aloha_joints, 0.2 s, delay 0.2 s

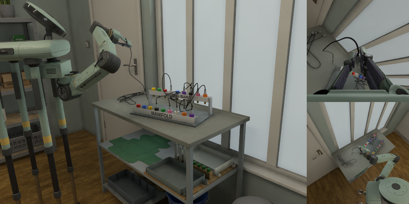R joints 35 114 -35 121 -96 92 9, 580 257 1231, 74 49 -46, 63 -29 72, 11. Torso joints 572. Base. Camera 677 -1476 1313, 3 96 -27, 100 -4 -4
[0.607, 1.998, -0.619, 2.116, -1.682, 1.601, 0.158, 0.09, 0.572, 0.000, 0.000, 0.000]

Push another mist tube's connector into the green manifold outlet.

[0.613, 2.068, -0.517, 2.083, -1.982, 1.616, 0.171, 0.00, 0.573, 0.000, 0.000, 0.000]
